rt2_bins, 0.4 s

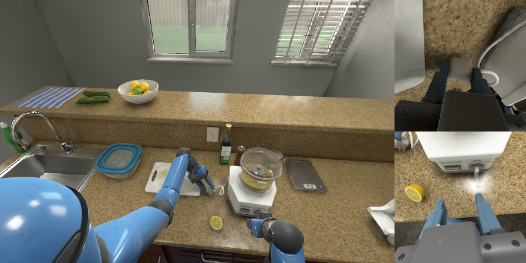R 458 -49 1062, 46 20 -86, 40 -91 0, 50. L 589 195 955, -7 -67 -74, 33 -72 61, 39. Base. Head 25 38. Camera 108 37 1722, 71 33 -62, 42 -91 0

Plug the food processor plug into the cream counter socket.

0 128 128 128 128 128 128 120 120 132 139 142 119 138 157 128 128 128 128 128
